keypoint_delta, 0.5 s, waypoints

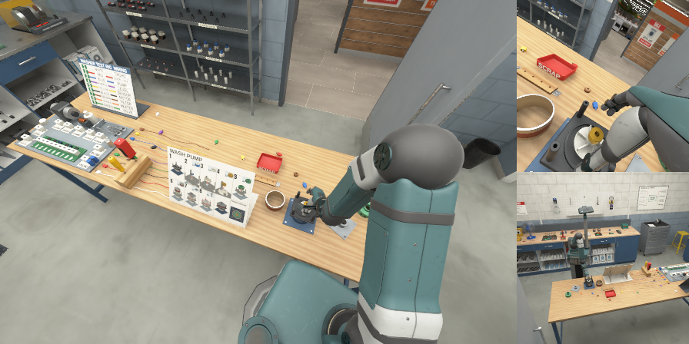R 213 771 359, -22 97 9, 36 0 93, 94, tips 15 -8 124, 23 101 125, 6 101 125. Base. Head 35 56. Camera 915, 0 83 56, 100 0 0

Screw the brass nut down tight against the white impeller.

R483484526559508483508505487t500500500i500500500m500499501 B500500500 E500500
